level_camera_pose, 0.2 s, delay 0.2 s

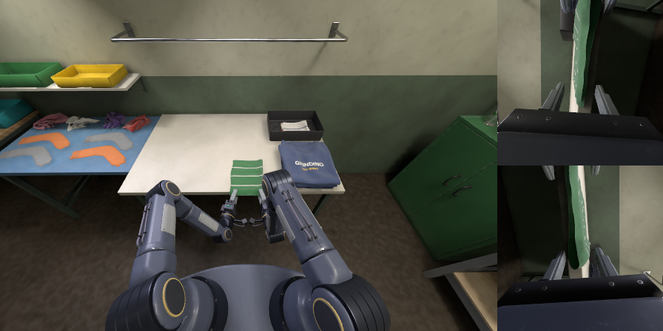R 64 804 492, -24 9 97, 0 -100 9, 52. L -70 804 490, 21 9 97, 0 100 -9, 54. Base. Head 0 49. Camera 1604, 0 75 66, 100 0 0
R516701373476509597500400509052 L482701372521509597500600491054 B500500500 E500500

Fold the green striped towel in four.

R516701374477508597500400509052 L482701373521509597499600491054 E501500
